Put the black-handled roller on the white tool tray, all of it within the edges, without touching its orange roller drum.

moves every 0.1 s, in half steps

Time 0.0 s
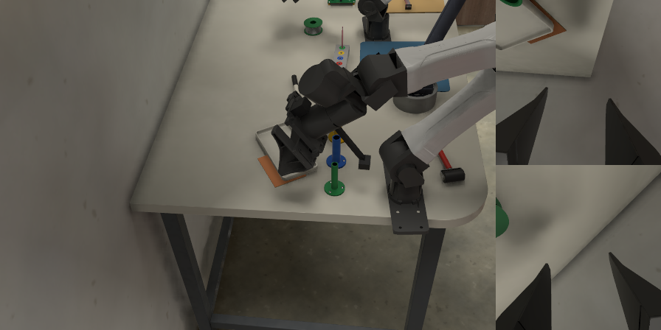C545 R509692596428569498454450426075 L499694443427566520467491406075

hold
L500488508504498500500
L502468520508492498500
L503436546518486496500
L507398578528480494500
L516370606538474491500
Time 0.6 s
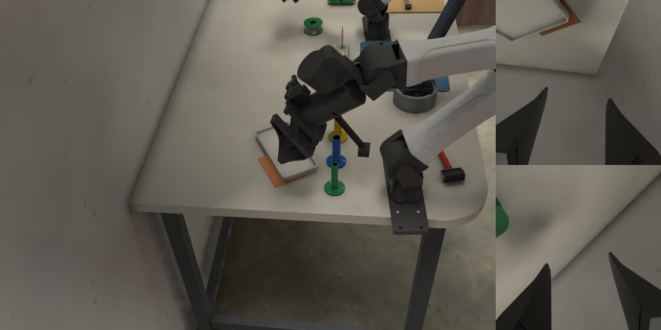C545 R509692596428569498454450426075 L499687449428565523467496406075

L532366622546466483500
L560386631550456467500
L584416631551448451500
L606456626543438437500
L620494618527428426500
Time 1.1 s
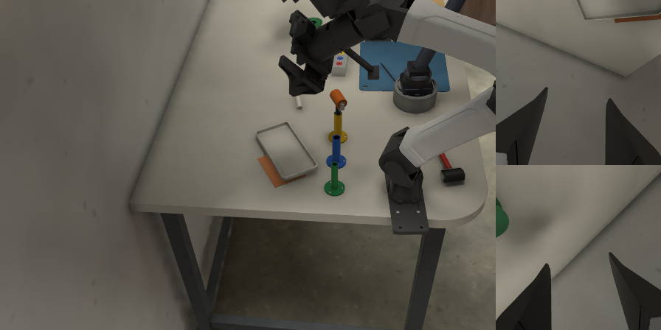C545 R509692596428569498454450426075 L508667475434567534476524406075

L631540602503420426500
L635578580477414434500
L623598548455416453500
L602602509442424475500
L572582481444436495500
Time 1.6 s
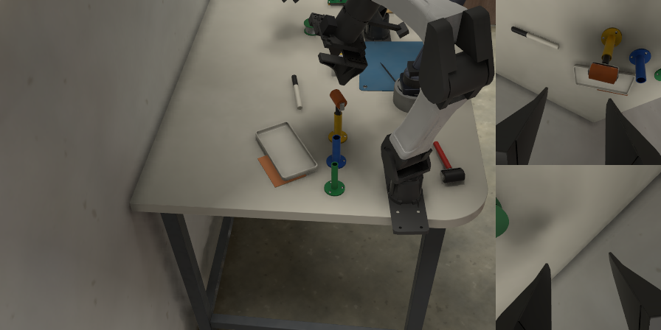C545 R509692596428569498454450426075 L530680491455589506510512401075

L542556469456452509500
L520530468470464514500
hold
hold
hold
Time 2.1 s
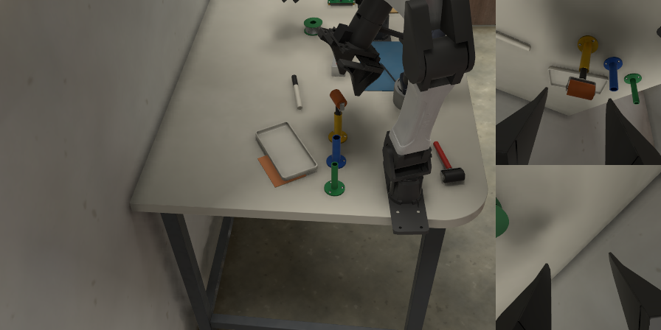C545 R509692596428569498454450426075 L534685488453587486526498403075

L496504488
L488506492496500504500
L476512492498506504500
L468522488496508504500
L460534481492510504500
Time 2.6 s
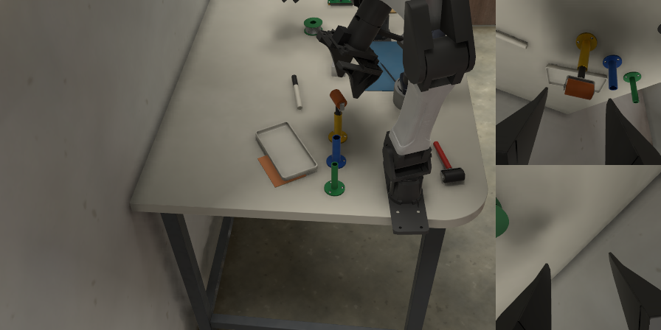C545 R509692596428569498454450426075 L533686487452587484527497404075

L458538481492510504500
L460538483494510504492
L466534490
L472526494
L478516498
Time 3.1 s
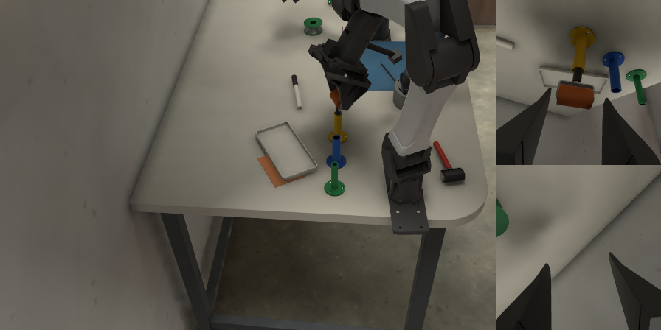C545 R509692596428569498454450426075 L528693484452586482524493403067

hold
hold
hold
L490502496502500506476
hold
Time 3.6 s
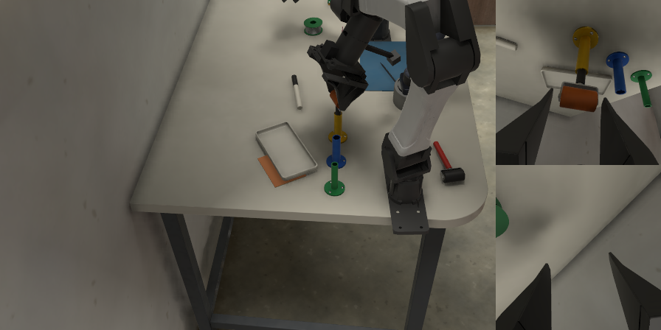C545 R509692596428569498454450426075 L528693485452586484522494403051

hold
L492500494
L492500496500500504497
hold
L492498496
L494486494500506504500
L496470494498512502500
L500450492500526500500
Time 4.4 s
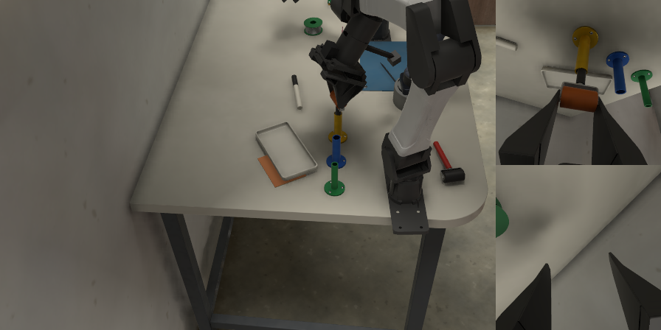C545 R509692596428569498454450426075 L528693485451586484521494402044

L504428494500538496500
L506408494500550496500
L508398494500560496500
L508400494498564496500
L506408496496568494500
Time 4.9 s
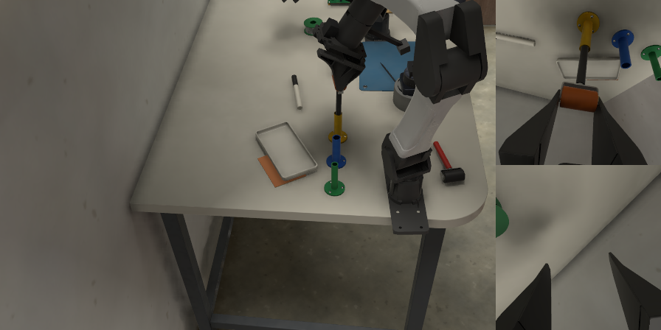C545 R509692596428569498454450426075 L528680485449586497497495400044

L500426496490566486500
L490444496484566478500
L472464492478570470500
L454482487475578462500
L432506485473586458500
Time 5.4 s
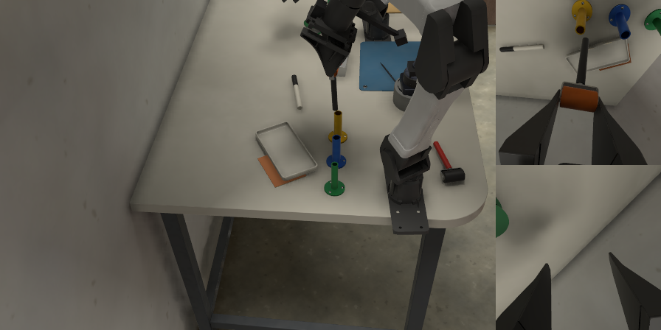C545 R509692596428569498454450426075 L525672485457590504471491405044

L414522481475594454500
L404538477479598452500
L400550475481600452500
L402562477483602452500
L412568481485600454500
